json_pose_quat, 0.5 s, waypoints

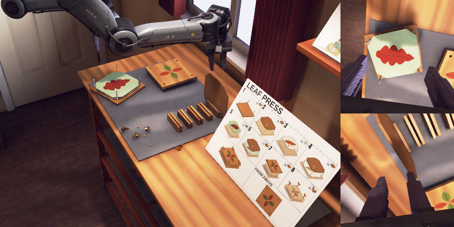R 605 -262 204, 9 3 -100, -95 29 -8, 32. L 281 55 204, 0 0 -100, 100 6 0, 94. Base. Camera -77 -1310 1024, 32 69 -65, 91 -42 1
{"right": {"position": [0.605, -0.262, 0.204], "rotation": [0.044, -0.594, 0.803, -0.016], "gripper": 0.032}, "left": {"position": [0.281, 0.055, 0.204], "rotation": [0.000, 0.685, 0.729, -0.002], "gripper": 0.094}, "base": [0.000, 0.000, 0.000]}

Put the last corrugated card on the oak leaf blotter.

{"right": {"position": [0.588, -0.292, 0.200], "rotation": [0.001, -0.729, 0.685, -0.001]}}
